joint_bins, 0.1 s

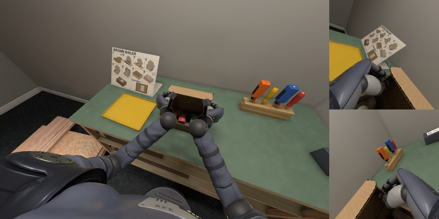R joints 19 1 -41 109 -50 -82 131, 590 -69 1054, 90 27 -34, 29 -96 0, 0, tips 14 36 123, 17 51 126, 5 51 124, -12 54 121, -28 55 109. L joints 16 12 -34 117 -43 -80 130, 585 153 1053, 91 -24 -34, -25 -97 0, 1, tips 16 -43 123, 20 -60 127, 4 -58 124, -13 -68 121, -28 -75 109. Torso joints 766. Base. Head 19 49. Camera 124 26 1475, 62 22 -75, 33 -94 0

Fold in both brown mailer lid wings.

128 134 121 130 129 123 135 1 128 128 128 128 128 128 128 128 128 128 128 128 128 128 128 124 131 127 130 128 131 131 0 128 128 128 128 128 128 128 128 128 128 128 128 128 128 128 129 128 128 128 128 128
